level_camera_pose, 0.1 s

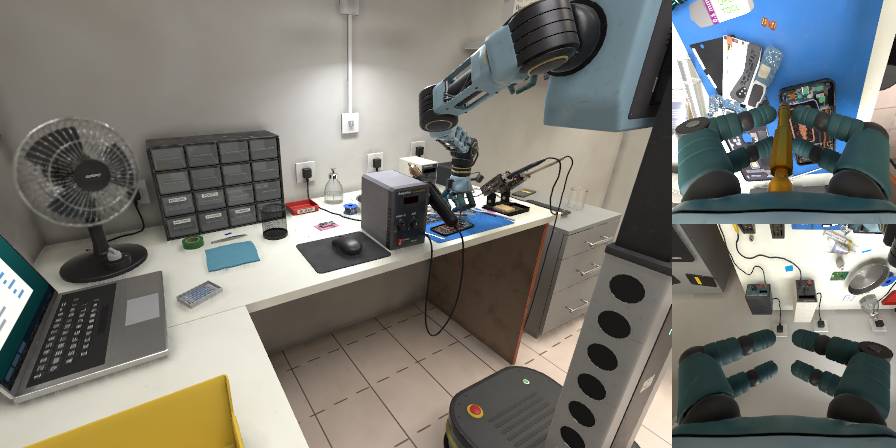R 575 45 1218, -26 82 51, -89 0 -46, 13, tips 19 -15 109, 19 15 109, -19 15 109, -19 -14 109. L 405 426 1101, 0 100 0, 31 0 -95, 12, tips 19 14 109, 19 -14 109, -19 -14 109, -19 15 109. Base. Camera 1214, -1 39 92, 100 2 0
R644511555474582551411500454013t500500500i500500500m500500500r500500500 L601606525500600500531500405012t500500500i500500500m500500500r500500500 B500500500

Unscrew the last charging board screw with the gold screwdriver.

Ri500500501r500499501 L601607528500600500469500405012i500500499
